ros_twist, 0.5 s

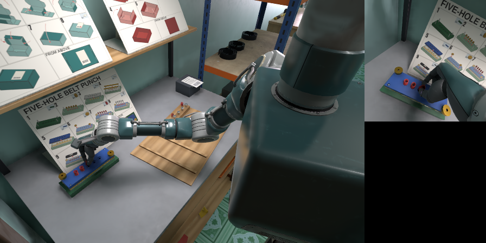R 625 -128 79, 11 23 -97, 93 -36 2, 3, tips 16 33 124, 16 57 126, 6 45 64, -10 43 57, -22 42 52. Base. Camera 141 264 736, 20 -73 -66, -96 -29 3

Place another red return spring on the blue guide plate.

twist: {linear: {x: -0.005, y: -0.001, z: 0.000}, angular: {x: 0.00, y: 0.00, z: 0.00}}
gripper: {position: 0.000}
thumb: {thumb_x: 0.000, thumb_y: 0.003, thumb_z: -0.002}
index: {index_x: 0.000, index_y: -0.004, index_z: -0.002}
middle: {middle_x: 0.000, middle_y: 0.000, middle_z: 0.000}
ring: {ring_x: 0.000, ring_y: 0.000, ring_z: 0.000}
little: {little_x: 0.000, little_y: 0.000, little_z: 0.000}
cmd_vel: {linear: {x: 0.000, y: 0.000}, angular: {z: 0.000}}
